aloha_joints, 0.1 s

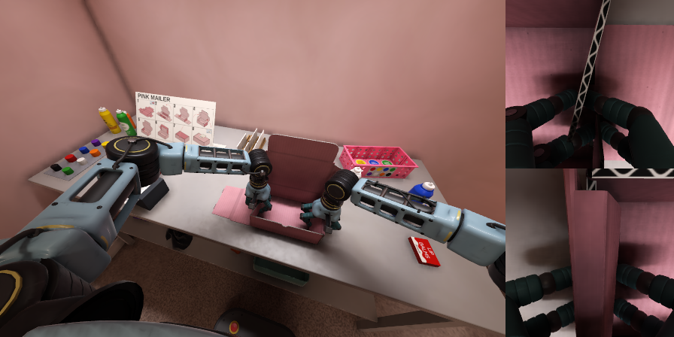R joints 78 33 -98 92 80 -74 -30, 475 -110 3, 0 3 -100, -1 100 3, 27, tips 19 -15 109, 19 28 112, -19 28 113, -19 -15 109. L joints 83 31 -102 91 -96 74 152, 478 113 12, -1 -1 -100, -1 100 -1, 0, tips 18 -3 126, 19 -18 126, -19 0 123, -19 15 125. Torso joints 670. Base. Head 17 45. Camera 127 27 573, 68 21 -70, 29 -96 0
[1.442, 0.544, -1.788, 1.582, -1.675, 1.292, 2.645, 0.00, 0.018, -0.003, 0.126, 0.019, -0.018, 0.126, -0.019, 0.000, 0.123, -0.019, 0.015, 0.125, 1.355, 0.574, -1.709, 1.599, 1.396, -1.296, -0.525, 0.24, 0.019, -0.015, 0.109, 0.019, 0.028, 0.112, -0.019, 0.028, 0.113, -0.019, -0.015, 0.109, 0.670, 0.000, 0.000, 0.000, 0.298, 0.782]

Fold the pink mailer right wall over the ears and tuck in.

[1.419, 0.512, -1.790, 1.515, -1.646, 1.300, 2.607, 0.00, 0.018, -0.007, 0.124, 0.019, -0.015, 0.127, -0.019, 0.005, 0.120, -0.019, 0.011, 0.126, 1.339, 0.617, -1.690, 1.609, 1.415, -1.256, -0.566, 0.19, 0.019, -0.010, 0.109, 0.019, 0.026, 0.112, -0.019, 0.027, 0.113, -0.019, -0.010, 0.109, 0.669, 0.000, 0.000, -0.001, 0.296, 0.782]
